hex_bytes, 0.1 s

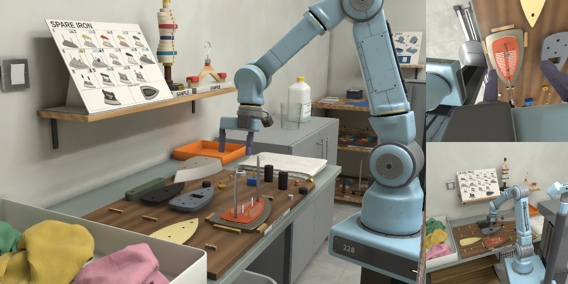R 90 285 1168, -9 98 -19, -89 1 46, 68. Base. Camera 513, 0 22 98, 100 0 0

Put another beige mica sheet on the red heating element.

8868FA8327A67EB7759C7800800800
